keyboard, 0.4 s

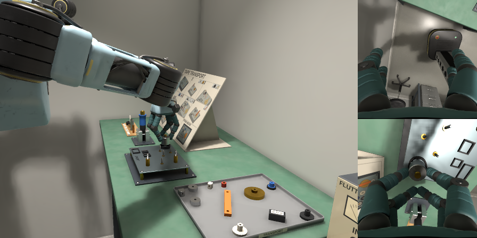R -51 305 914, -2 100 -1, -82 -2 -57, 24, tips 19 -20 130, 19 20 131, -19 7 127, -19 -7 127. L -405 100 1032, 0 100 0, 58 0 -81, 112, tips 19 66 131, 19 -66 131, -19 -66 131, -19 66 131. Base. Camera 373, 0 26 97, 100 -2 0

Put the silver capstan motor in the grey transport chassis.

R> f9 x15
